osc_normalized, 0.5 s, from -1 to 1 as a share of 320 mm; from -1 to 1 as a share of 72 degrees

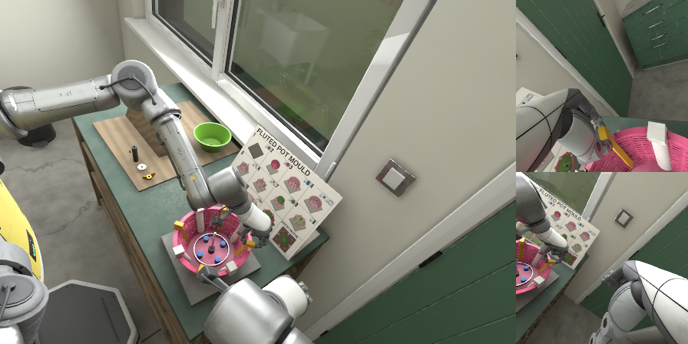R 449 -463 333, 0 0 -100, 100 0 0, 104, tips 9 -10 133, 25 112 135, 6 113 135, -11 113 131. L 605 -269 147, 0 0 -100, -64 77 0, 10, tips 16 -33 134, 17 -69 135, 7 -48 68, -12 -47 60. Base. Camera 237 -513 867, 55 46 -70, 77 -60 22

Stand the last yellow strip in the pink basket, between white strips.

[0.000, 0.000, 0.000, 0.000, 0.000, 0.000, -1.00, 0.000, 0.000, 0.000, 0.000, 0.000, 0.000, 0.000, 0.000, 0.000, 0.000, 0.000, 0.000, 0.003, 0.001, -0.054, 0.002, -0.006, 0.007, 1.00, 0.000, 0.000, 0.000, 0.000, 0.000, 0.000, 0.000, 0.000, 0.000, 0.000, 0.000, 0.000, 0.000, 0.000, 0.000]
